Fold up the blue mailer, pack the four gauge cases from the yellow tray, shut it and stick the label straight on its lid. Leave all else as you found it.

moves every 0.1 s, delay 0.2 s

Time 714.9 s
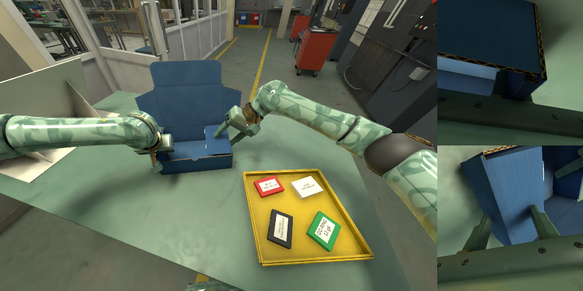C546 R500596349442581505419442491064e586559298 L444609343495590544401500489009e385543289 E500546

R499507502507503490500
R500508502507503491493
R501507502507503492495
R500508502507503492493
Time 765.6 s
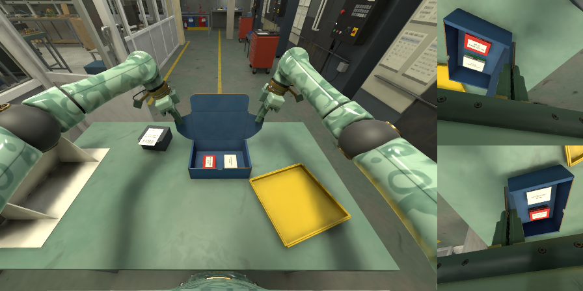C546 R536591373469595504495502400002e577559304 L458593370530595511473497596002e403547302 E500546

R500499495500510500500 L503500492502482499500
R500499495501510500500 L504500492502482499500
R499499495501509500500 L504500492502482499500
R499499495500509500500 L505500492502482498500
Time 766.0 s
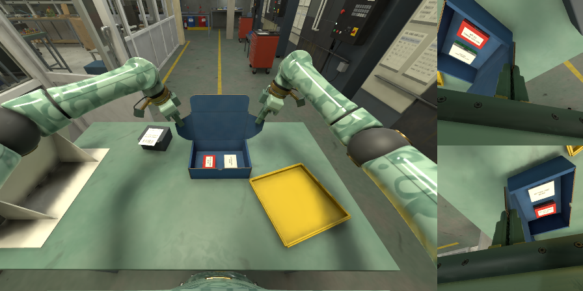C546 R536591371470595509481503402002e581561302 L459593367527594521450495587002e399546300 E500546

R499499495500510500500 L505501492502482498500
R499499495500510501500 L505501493501482498500
R499499494500510501500 L506501493501482498500
R499499495500510500500 L506501494502482498500
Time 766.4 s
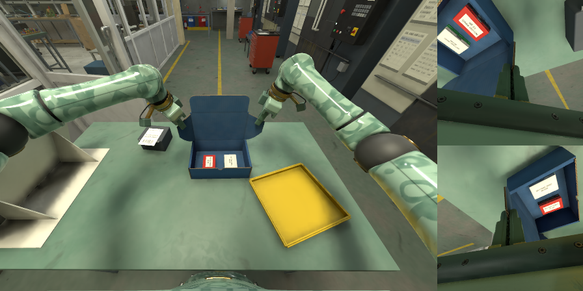C546 R535592369471594516465505406002e586563300 L462594363521593531426494567002e396544299 E500546

R499499495500509500500 L506501494502482498500
R499499495500509500500 L507502494502482498500
R498499495500510501500 L507502495502482498500
R498499495500510501500 L507502495501483498500
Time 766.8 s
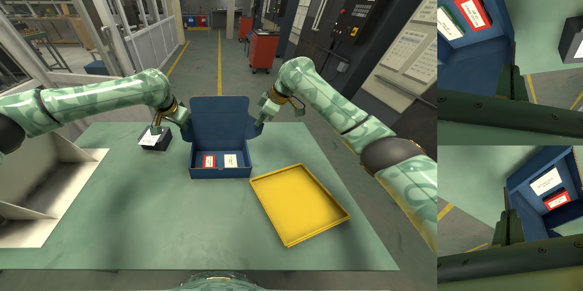C546 R535592367473594521452506412003e589564298 L464594361514591539410495544002e397542299 E500546

R498499495500510501500 L507502496501483498500
R498499496500510501500 L507503496502482497500
R498499496500509501500 L508503496502482497500
R498500495500509501500 L508503497501482497500e514492506
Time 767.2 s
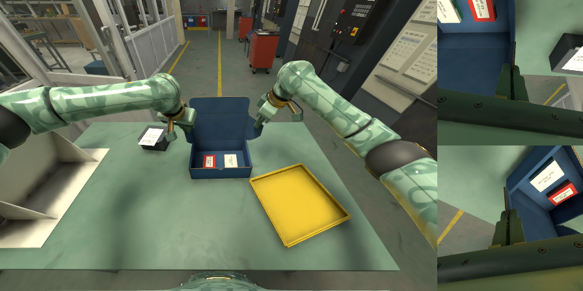C546 R534592365475593526441506420003e590565297 L466594359507590543402497521002e400540301 E500546

R497500495500510501500 L507503497502484497500e512494505
R497499496500510501500 L504507493507490498500
R497499496500509501500 L501511488511497499500
R496498496500510502504 L499514485513500499500
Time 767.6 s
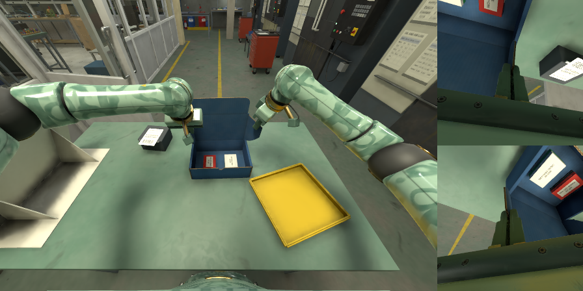C546 R533593363479593532428507431003e591565296 L470595358497587549400501492002e405538303 E500546

R497499496499510502504 L500516485513500499500
R498499497499510502504 L500518487512500500500
R498498497500510502504 L500519488512501500500
R498498497500511502504 L500521488512501500504
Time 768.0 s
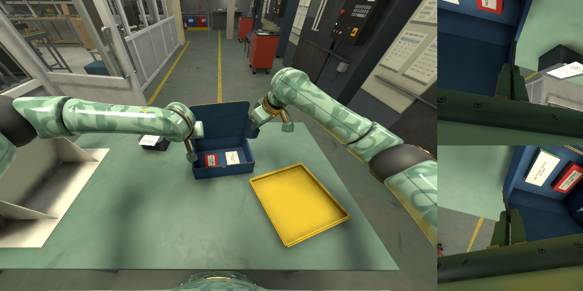C546 R531593362483592536419507442006e592566296 L470598353498574567400504492003e402543302 E500546

R497499498499511502504 L500522488512501500500
R496500498499510503500 L500523489512502500500
R496500497500510503504 L500522490513503500500e501525497
R495501497500510502500 L500523490513503500500
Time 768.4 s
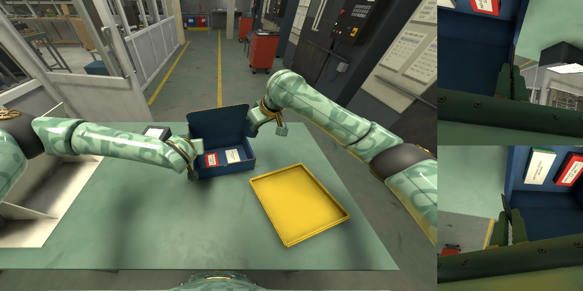C546 R530593361487591539412507453008e592565296 L469603349497560580400504493003e402550302 E500546

R495501497500510502500 L499519492512503501500e500528493
R494500497500510503500 L499513495507502501500e499520494
R494500497500509503500
R495500497501509502504 L499501500500500500490
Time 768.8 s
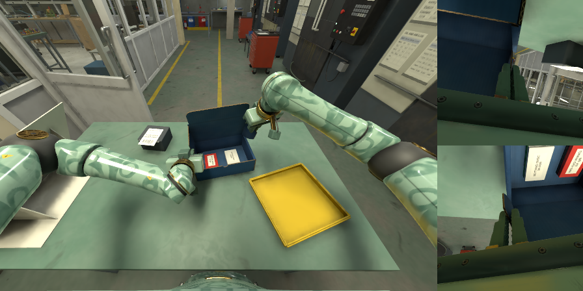C546 R529593360491590542405506469005e590565297 L469611345500541591400504498000e403563299 E500546

R497500498501507501500
hold
hold
L497489494495505503510
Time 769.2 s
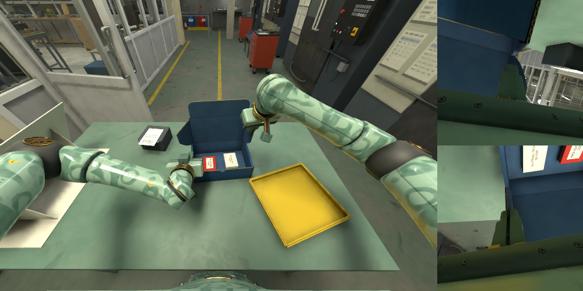C546 R527593359494590544402503480003e590564298 L469612345500541591400505498000e403563299 E500546

L494479488490510506511
L493475486488512507500e478458496
L493474488488513508506e479456493
L493473491488513508500e480456489
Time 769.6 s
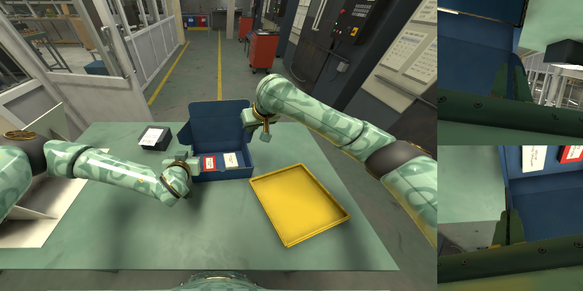C546 R527593359493590543402502480003e590565298 L467607342506549587400499508011e396552298 E500546

L492472494488512507506
L491472497488512507500
L491472499487513508506
L491472503487512508500
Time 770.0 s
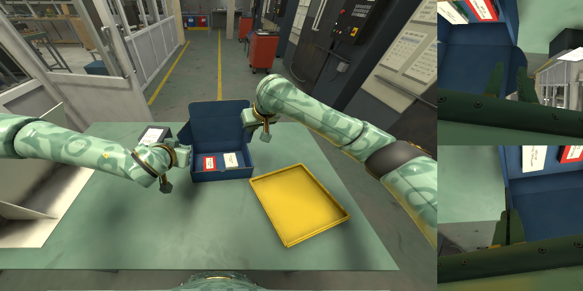C546 R527593359493590544402502480003e590565298 L465597339514563576403492525023e389538294 E500546

L492474506488512507505
L492480513488512507500
L493487520488512507506
L495495525488513508500
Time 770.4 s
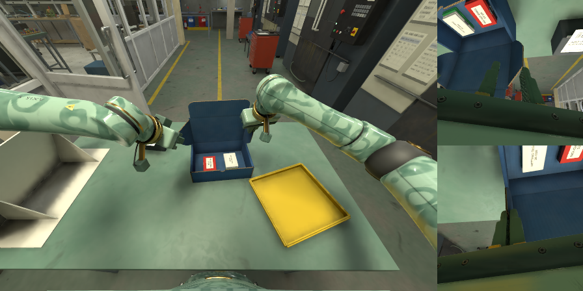C546 R527593359493590544402502480003e590565298 L460584340519580557412487546034e384522287 E500546

L497501525489512507500
L499502515494507504500
L499501504
hold
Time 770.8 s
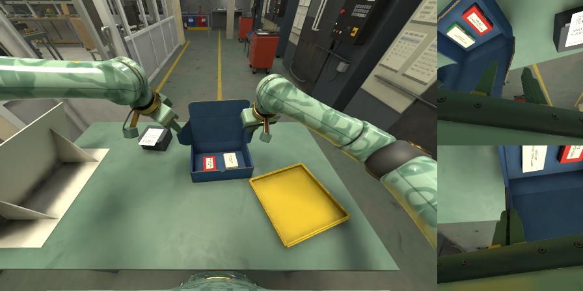C546 R527593359493590543402502480003e590564297 L458582351519590540423488563040e389521290 E500546

L499500499500500500500
hold
hold
L503511504
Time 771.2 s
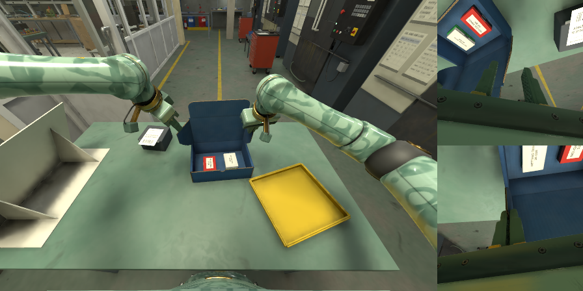C546 R527593359493590543402502480003e590565298 L458582351519590539424488564040e389521290 E500546

L507523509
L508529511
L506526509
L504515505
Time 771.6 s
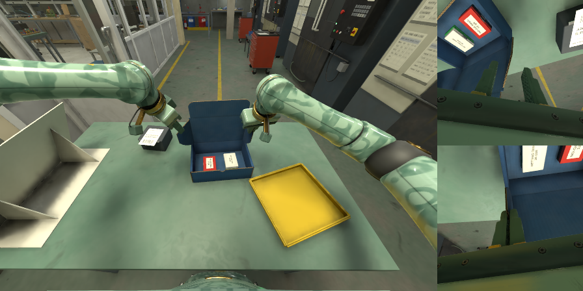C546 R527593359493590543402502480003e590564298 L460589354519590539424488564040e392525294 E500546

hold
hold
L500499499500500500494
hold
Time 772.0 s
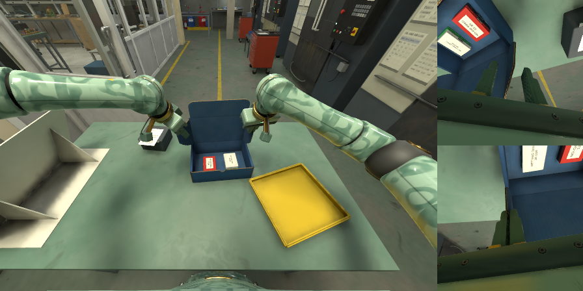C546 R527593359493590543402502480003e590564298 L462595356519590539424488564040e393528296 E500546

hold
L500499500500500500494
hold
L500500499501500500494
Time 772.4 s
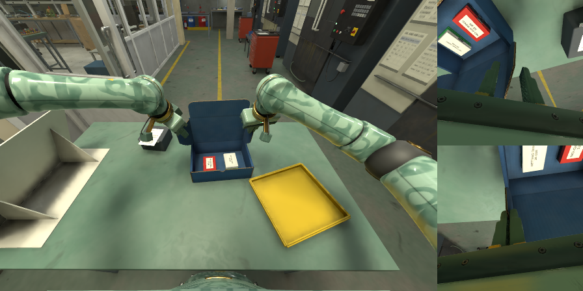C546 R527593359493590543402502480003e590564298 L462595356519590539424488564034e393528296 E500546

L500500499
L499500500500500500494
L500499500
L500499499500500500494
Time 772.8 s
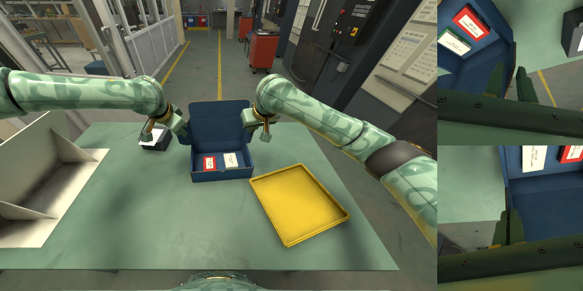C546 R527593359493590543402502480003e590565298 L462595356519590540424488563016e393528296 E500546

hold
L500500500500500500497
L500500500
L500500499500500500497
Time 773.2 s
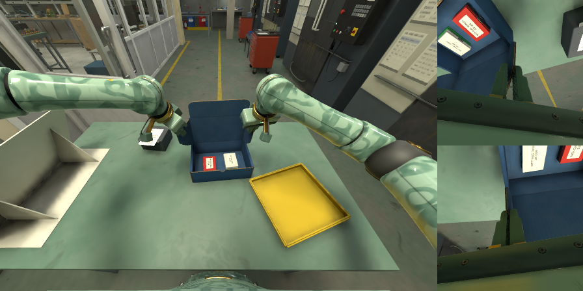C546 R527593359493590543402502480003e590565298 L462595356519590539424488563010e393528296 E500546

hold
hold
hold
hold
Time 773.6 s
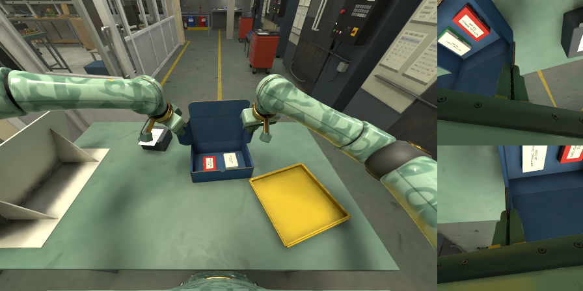C546 R527593359493590544402502480003e590565297 L461595356519590539423488563002e393528296 E500546

R498499499501502501500 L502500498500494499504
R497499499502503502500 L505500497500487498500e508492504
R497499499502503501500 L506500496500484498500e511489504
R497499499502503501500 L506500496500484497500
R497499499501504501500 L507500496500484497500
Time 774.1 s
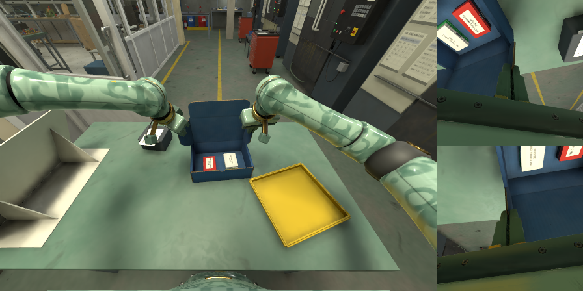C546 R527594359494589545401501484003e589565297 L463595355514589542414490550002e396525296 E500546

R497499499501504501500 L507500497500484497500
R497499499501504501500 L507500497500484497500
R497499499501504501500 L507500497500484497500
R497499499501503501500 L507500497500484497500
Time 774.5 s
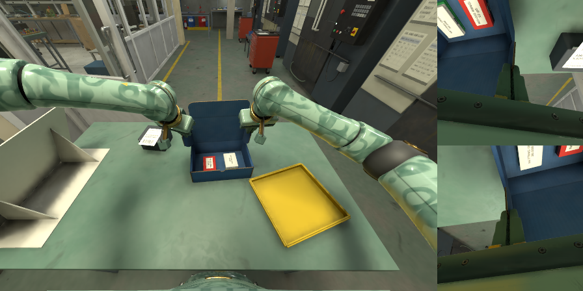C546 R526594359496589546400500491002e588565298 L465595354507589546404494526002e401523299 E500546

R497499499500503501500 L508500498500484497500
R497499499500504501500 L508500498500484497500
R497499499500504501500 L508500499500484497500
R497499499501503501500 L508500499500484497500
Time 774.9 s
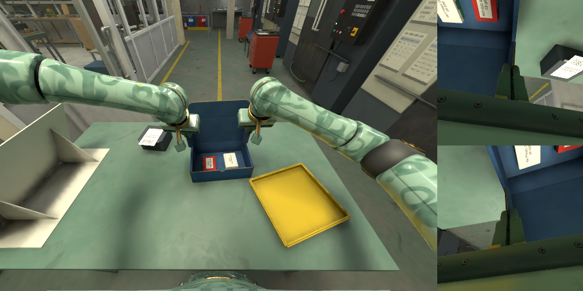C546 R525594359498589546400499497002e587564299 L468595353499588547400498501002e408520301 E500546

R497500498502503501500 L507501499501486497500
R498503493506502501500 L506504494506492498500
R500507488512500501500 L504508489511497500500
R500510485514499501500 L502511486513500501500
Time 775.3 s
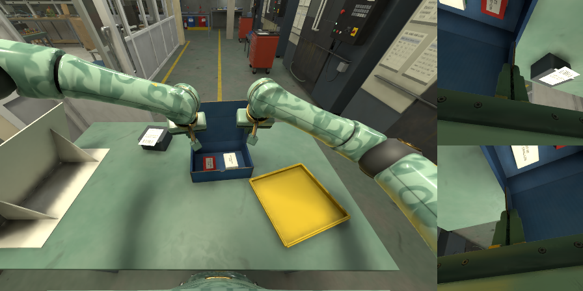C546 R525594358499586550400498502003e588565298 L470596353492586550402502481002e414518302 E500546

R500512486514499502500 L502512486513501501500
R499513487513499502500 L502513487513501501500e505514506
R500514488513499501500e506511491 L502514488513501501500e504523507
R500514489514499501500e509519484 L501515489513501501500e503529508
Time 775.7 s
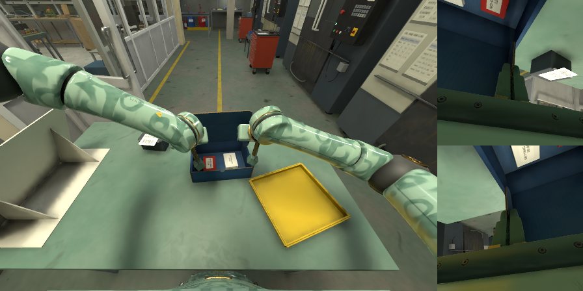C546 R525599352497573568400495501003e594574292 L471600347490573568402504482002e416521304 E500546

R500515490514498501500 L501516490513501501500e503534507
R500516491514498500500 L501516491513502502500e503538506
R500517491514498500500 L501517492514502503500e502542505
R501517492513497499500 L500517493513503503500e498549500
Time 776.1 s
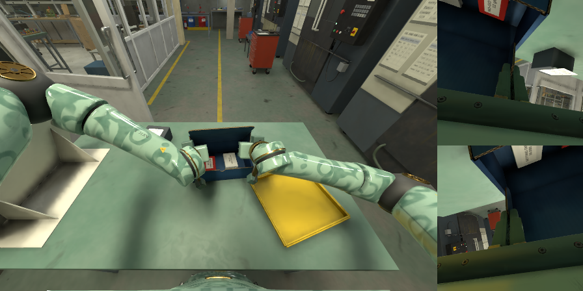C546 R525605348496556583400494499003e598581285 L471606343490556582401506484002e418535307 E500546

R501515493513497499500 L500516494512503503500e492551495
R500510495508498499500 L500510496508502502500e494535495
L500504498
hold
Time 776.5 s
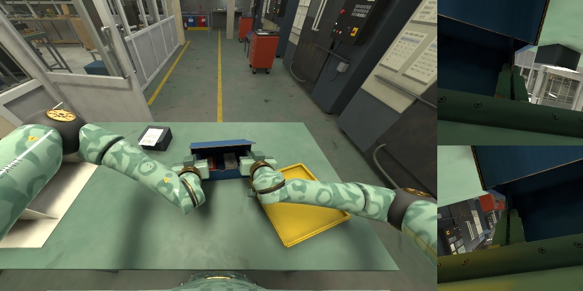C546 R526611346493541591400495495003e600585280 L471612341490541591401504488002e417551307 E500546

hold
L500501499500501500520
hold
hold
L500500500
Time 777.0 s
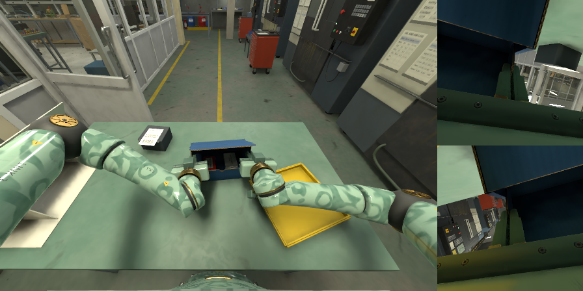C546 R526611346493540591400496494003e600585279 L471612340491540591401505488022e416554306 E500546

L501496491e496509497
L502489475499499500500e488528491
L499488473497500497500e479531486
L493493486494502490500e469513485
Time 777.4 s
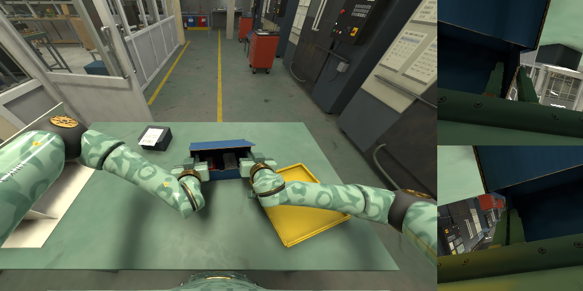C546 R526611346493540591400496494002e600585279 L472611337491541591401504488022e413559304 E500546

L490497496492503486503e463499484
L490498498491504485500e461497481
L490498498491504484500e460498477
L490497498491503484500e461497475
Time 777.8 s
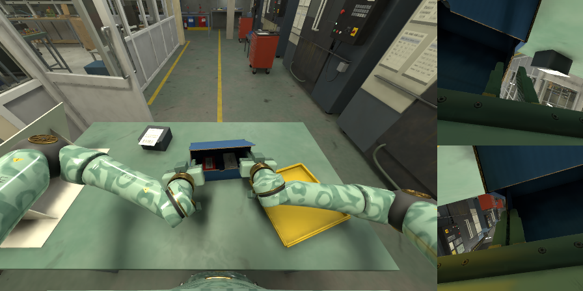C546 R526611346493540591400496494002e600585279 L469608332501551586402518490025e398562297 E500546

L490497498491503484500
L490498498491504484500
L490496498490504484503
L491495497490504484500
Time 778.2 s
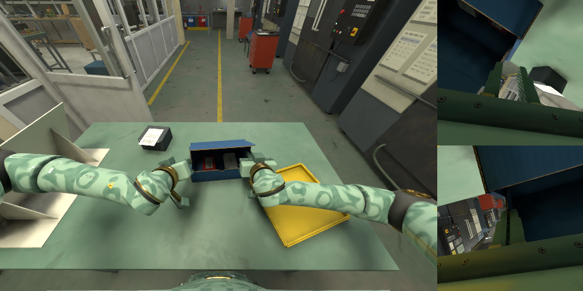C546 R526611346493540591400496494002e600585279 L465608331518560578409540490025e382559287 E500546

L492495498490504484504
L493494498490504484500
L494492498490504484505
L495490499490504484500
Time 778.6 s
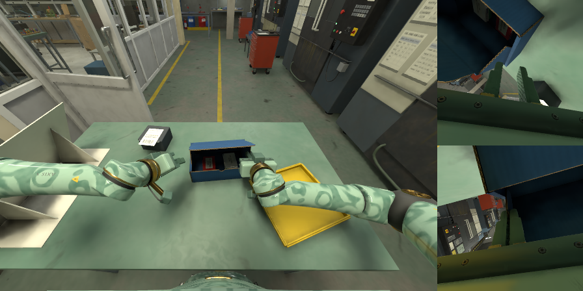C546 R526611346493540591400496494002e600585279 L461606330537565567420559487028e371553275 E500546

L497490499490503484500
L499490499491503484500
L499490500491504484500
L500489500490504484503
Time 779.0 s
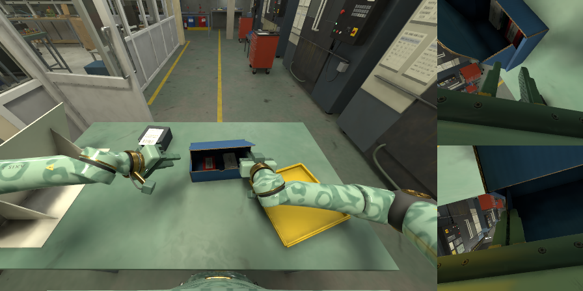C546 R526611346493540591400496494002e600585279 L459602329555563555435574481030e366549267 E500546

L501489500491503485504e499483499
L501491500492503487500e500486501
L501492500493503488500e499500498
L502492500492503487500e498517494
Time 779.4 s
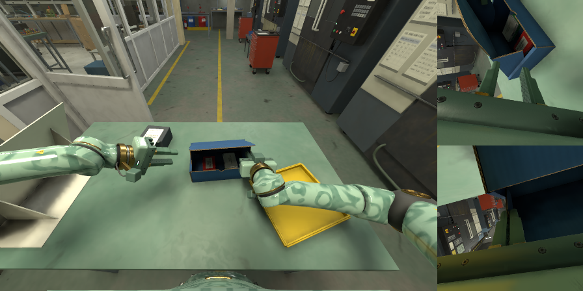C546 R526611346493540591400496494002e600585279 L459598329570556544451583474034e365544265 E500546

L503491499491503485500e498526492
L505491499490503484500e500525495
L506491499490503483503
L507491499491504483500
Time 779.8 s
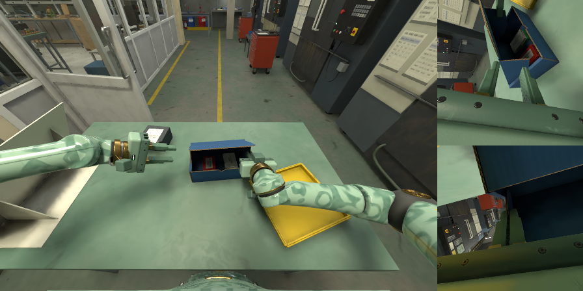C546 R526611346493540591400496494002e600585279 L460594329583544533469587463034e364551263 E500546

L508493499491504483505e505526500
L510495499490503484500e507530500
L510497498490503484504e510535499
L510497499490503484500e513541496
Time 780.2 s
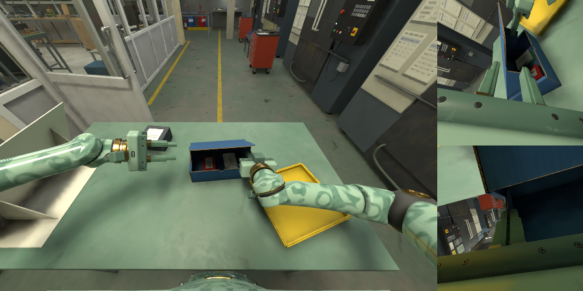C546 R526611346493540591400496494002e600585279 L463591329593528524486587453036e366559263 E500546

L509497499491503484500e517544495
L506498499494502489500e513530495
hold
hold
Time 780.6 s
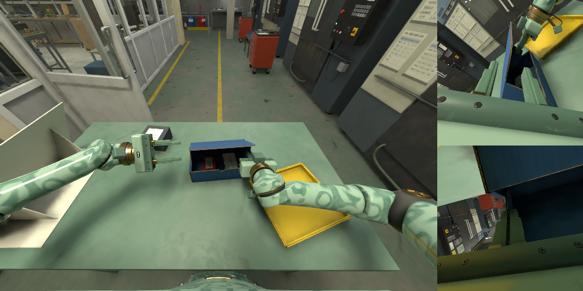C546 R526611345493541591400496494002e600585279 L467589328598507516504579439040e372578261 E500546

L500500500
hold
L508500502
L518501504499500500500e511512508
L522501505e515517509
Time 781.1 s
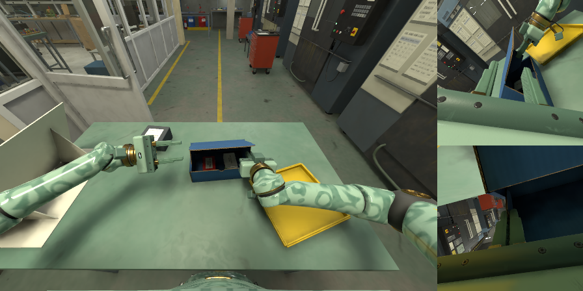C546 R526611346493541591400496494002e600585279 L468589329599506516505579439040e372578261 E500546

L522501505e515516509
L515500503500500500500
hold
hold
